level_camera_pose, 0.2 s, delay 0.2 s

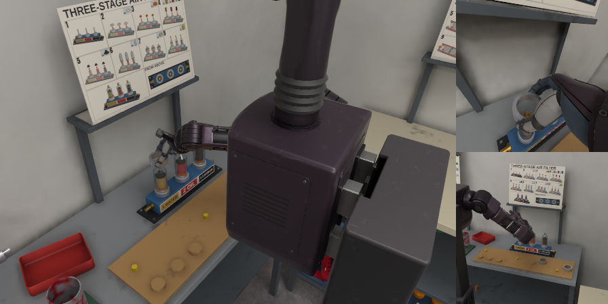R -203 655 895, -58 81 -3, -6 0 100, 52, tips 13 4 105, 20 69 105, 6 69 105, -8 35 47, -18 35 43. Base. Camera 852, 1 58 82, 100 -2 0
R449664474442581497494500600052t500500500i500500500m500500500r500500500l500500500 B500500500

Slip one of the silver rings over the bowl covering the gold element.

R449667474441581497494500600037t501523498i499488499m500488498
